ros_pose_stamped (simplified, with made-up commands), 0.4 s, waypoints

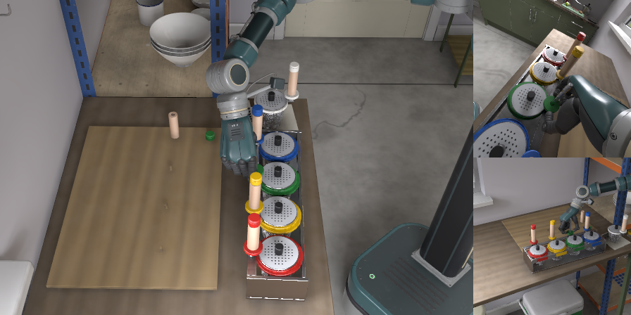R 561 -242 102, -20 17 -97, 67 75 0, 23, tips 17 20 107, 17 72 108, 6 43 68, -10 41 60, -21 40 54. Base. Camera 1140 371 1047, -44 -52 -73, -77 64 1
pose: {position: {x: 0.5614, y: -0.2420, z: 0.1017}, orientation: {x: -0.354, y: -0.926, z: -0.045, w: 0.124}}
gripper: {position: 0.0229}
thumb: {thumb_x: 0.0168, thumb_y: 0.0197, thumb_z: 0.1067}
index: {index_x: 0.0168, index_y: 0.0718, index_z: 0.1080}
middle: {middle_x: 0.0062, middle_y: 0.0434, middle_z: 0.0679}
ring: {ring_x: -0.0098, ring_y: 0.0413, ring_z: 0.0600}
little: {little_x: -0.0212, little_y: 0.0404, little_z: 0.0543}
base: {forward: 0.0000, left: 0.0000, turn_left: 0.000}

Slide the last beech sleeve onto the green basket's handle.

pose: {position: {x: 0.5609, y: -0.2417, z: 0.1042}, orientation: {x: -0.354, y: -0.926, z: -0.045, w: 0.124}}
gripper: {position: 0.0284}
thumb: {thumb_x: 0.0158, thumb_y: 0.0167, thumb_z: 0.1067}
index: {index_x: 0.0158, index_y: 0.0768, index_z: 0.1080}
middle: {middle_x: 0.0062, middle_y: 0.0434, middle_z: 0.0734}
ring: {ring_x: -0.0098, ring_y: 0.0413, ring_z: 0.0635}
little: {little_x: -0.0212, little_y: 0.0384, little_z: 0.0573}
base: {forward: 0.0000, left: -0.0001, turn_left: 0.000}
